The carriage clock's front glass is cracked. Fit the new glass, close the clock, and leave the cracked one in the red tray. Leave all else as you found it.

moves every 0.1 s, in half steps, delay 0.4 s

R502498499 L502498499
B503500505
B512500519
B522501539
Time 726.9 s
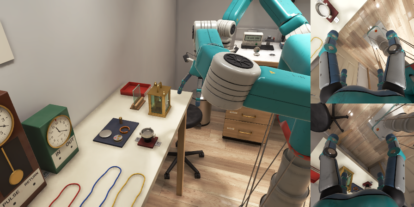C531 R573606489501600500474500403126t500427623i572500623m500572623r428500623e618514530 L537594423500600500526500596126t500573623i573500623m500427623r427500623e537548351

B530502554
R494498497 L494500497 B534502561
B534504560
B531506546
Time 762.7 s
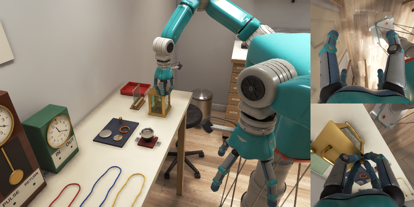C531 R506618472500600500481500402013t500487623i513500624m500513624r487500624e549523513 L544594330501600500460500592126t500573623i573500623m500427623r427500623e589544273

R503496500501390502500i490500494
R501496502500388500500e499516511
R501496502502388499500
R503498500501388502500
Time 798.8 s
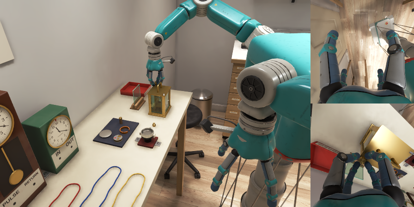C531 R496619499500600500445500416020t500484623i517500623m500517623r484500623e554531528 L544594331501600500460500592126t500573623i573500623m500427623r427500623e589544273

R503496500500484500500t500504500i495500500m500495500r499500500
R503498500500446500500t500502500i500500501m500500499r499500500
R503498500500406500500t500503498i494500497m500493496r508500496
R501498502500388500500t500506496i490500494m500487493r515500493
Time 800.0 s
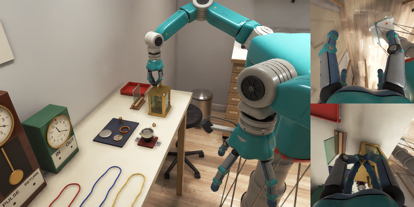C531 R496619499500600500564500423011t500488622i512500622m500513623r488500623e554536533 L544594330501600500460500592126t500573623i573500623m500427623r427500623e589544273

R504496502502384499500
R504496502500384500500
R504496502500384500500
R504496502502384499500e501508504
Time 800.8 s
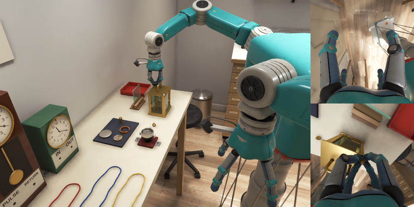C531 R496619499500600500557500582011t500488622i512500622m500512622r488500623e555542536 L544594330501600500460500592126t500573623i573500623m500427623r427500623e589544273

R502496503501384502500
R502498503500384500500
R502498503502384499500
R502498503502384499500e500508503
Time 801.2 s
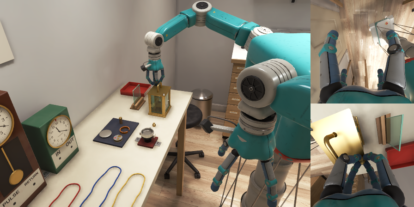C531 R496619499500600500484500599011t500488623i512500622m500512622r488500622e555544537 L544594330501600500460500592126t500573623i573500623m500427623r427500623e589544273

R502496503500392500500
R501494502500432500500
R501494502
R503494500500496500500
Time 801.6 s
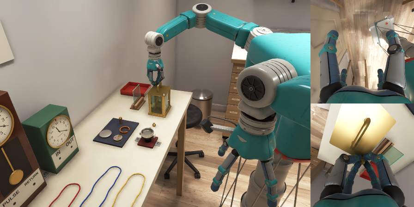C531 R496619499500600500409500542011t500488622i513500622m500512623r489500622e555546538 L544594330501600500460500592126t500573623i573500623m500427623r427500623e589544273

hold
hold
Rt500508495i489499495m500487493r513499493
R503494500t500510494i487499493m500484491r516499491
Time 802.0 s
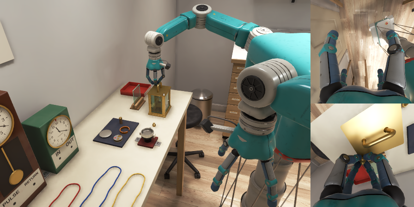C531 R496618499500600500400500502011t500489622i513500622m500512623r489500622e555547539 L544594330501600500460500592126t500573623i573500623m500427623r427500623e589544273

R504478502500502500500i486499493r516499491
R506462505500508500500t500506497i491499496m500489495r511499495
R522474516500536500500i491499496m500489494r511499494
R539500530500570500500i492499496r512499494e537488527
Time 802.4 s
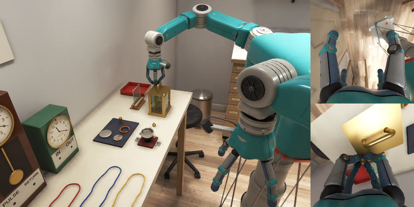C531 R497618499500600500400500502011t500489622i513500623m500513623r489500622e555547539 L544594330501600500460500592126t500573623i573500623m500427623r427500623e589544273

R549522540500594500500i492499496r512499494e543492532
R549534540500604500500e542498531
R547544537500610500500t500507496i491499495m500488494r513499493e538506529
R544552534500612500500t500508495i489499495m500486493r514499492e531510524
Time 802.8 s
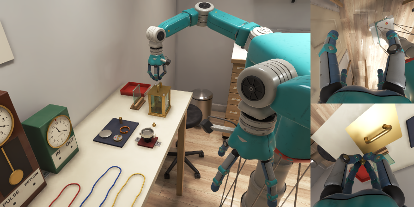C531 R500613502500600500402500521011t500489622i513500623m500513623r488500623e558545540 L544594330501600500460500592126t500573623i573500623m500427623r427500623e589544273

R539558530500610500500t500510495i488499494m500485492r516499491e522514518
R532562525500610500500t500510494i487499493m500484491r517499490e513516513
R524566522500612500500i487499493r517499490e505518509
R519568515500608503500i487499493e499522506
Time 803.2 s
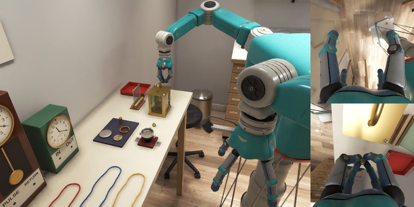C531 R510622510500600500446500584011t500489622i512500623m500513623r488500623e567545547 L544594330501600500460500592126t500573623i573500623m500427623r427500623e589544273

R512566509501590502500t500509495e490524500
R506562505500568500500e481528495
R501546502500538500500t500508496i490499495m500486492r514499492e484522495
R503528500t500506497i492499496m500488494r512499494e489512496
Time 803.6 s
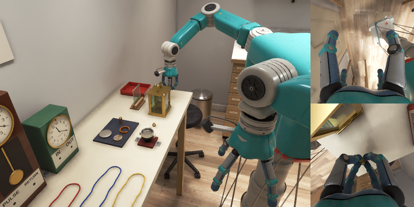C531 R516636515501600500525500597010t500489622i512500623m500513623r489500623e570548550 L544594330501600500460500592126t500573623i573500623m500427623r427500623e589544273

R503510500
hold
hold
hold
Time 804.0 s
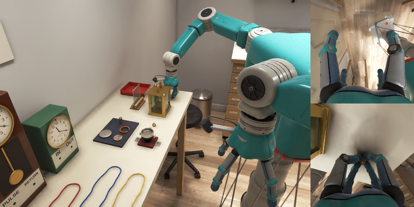C531 R517649516501600500562499578011t500489622i512500623m500513623r489500623e567553550 L544594331501600500460500592126t500573623i573500623m500427623r427500623e589544273

Rt500503498i496500498m500494497r506500497
Rt500499500i499500500m500499500r501500500
Rt500499500i501500500m500502500r498500500
Rt500498500i503500500m500503500r497500500
Rt500498500
Rm500502500r498500500
Ri502500500
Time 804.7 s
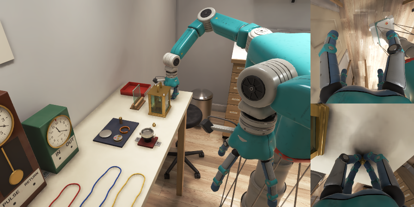C531 R518649516500600500562499578012t500488622i513500623m500513623r488500623e567554549 L545594330501600500460500592126t500573623i573500623m500427623r427500623e589544273

Rm500502500r498500500
R500486500500502500500
R500462500498504501500
R498434494498526501500t500499500r499500500
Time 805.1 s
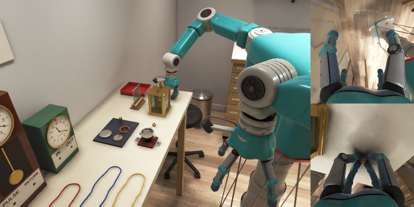C531 R518649516500600500562499578017t500485622i515500623m500515623r486500622e567554549 L544594330501600500460500592126t500573623i573500623m500427623r427500623e589544273

R495412486500564500500t500498500
R490400475500592500500r499500500
R482400464500604500500t500499501r499500501e499456486
R476404453500606500500
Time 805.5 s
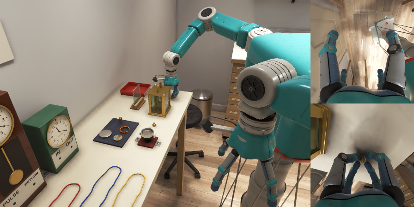C531 R517646516500600500563500577019t500485622i517500623m500517623r484500622e568552550 L544594331501600500460500592126t500573623i573500623m500427623r427500623e589544273

R473408445500608500500
R469414438497608500500
R466420430497608500500
R465438426500604500500e455464446
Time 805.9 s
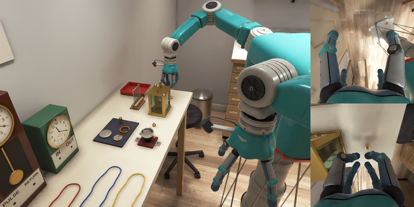C531 R515626511500600500596500527021t500483623i517500623m500517623r484500623e570544549 L545594331501600500460500592126t500573623i573500623m500427623r427500623e589544273

R464464424500598500500e450470440
R469492441500576500500e459486451
R484514469500546500500
R495520491500522500500
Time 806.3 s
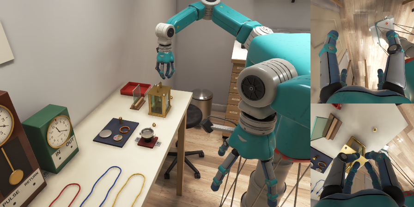C531 R508608498500600500586500450021t500483623i517500623m500517623r483500623e564537541 L544594331501600500460500592126t500573623i573500623m500427623r427500623e589544273

R502510499498508501500
hold
hold
hold
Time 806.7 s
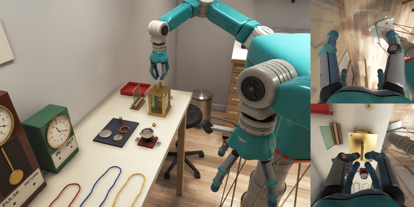C531 R502605486500600501547500411021t500483623i517500623m500517623r483500623e555533531 L544594330501600500460500592126t500573623i573500623m500427623r427500623e589544273

R501516502t500498500i502500501m500502501r498500500
R501534502
R500536500
R500528500i501500500
